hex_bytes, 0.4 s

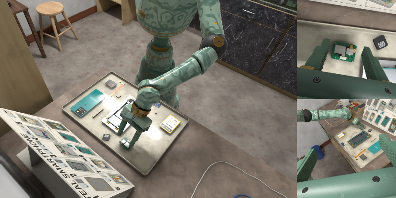R -261 312 959, 45 30 -84, -89 10 -44, 110. L -44 693 382, -37 84 -40, -73 0 69, 58. Camera 748, 5 77 64, 100 -6 0

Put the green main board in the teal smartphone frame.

80080080080080080000077A8008DC7EF7E28167A0
